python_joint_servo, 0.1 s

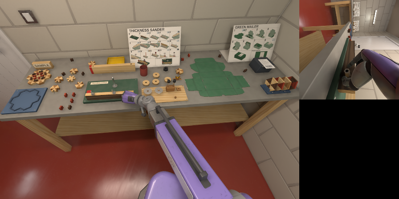R joints -41 74 67 74 -32 -137, 520 532 44, 63 44 -64, -40 89 22, 15, tips 15 24 122, 15 72 123, 6 35 84, -8 32 77, -18 31 68. Torso joints 649. Base. Camera 26 197 780, 57 20 -80, 33 -94 0
arm.servo_j([-0.713, 1.294, 0.067, 1.287, -0.551, -2.399])
arm.gripper.move(0.015)
arm.move_thumb(0.015, 0.024, 0.122)
arm.move_index(0.015, 0.072, 0.123)
arm.move_middle(0.006, 0.035, 0.084)
arm.move_ring(-0.008, 0.032, 0.077)
arm.move_little(-0.018, 0.031, 0.068)
torso.move(0.649)
base.move(0.000, 0.000, 0.000)

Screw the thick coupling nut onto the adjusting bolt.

arm.servo_j([-0.648, 1.179, 0.082, 1.920, -0.748, -2.755])
arm.move_thumb(0.015, 0.023, 0.122)
arm.move_middle(0.006, 0.036, 0.086)
arm.move_ring(-0.008, 0.032, 0.078)
arm.move_little(-0.018, 0.032, 0.070)
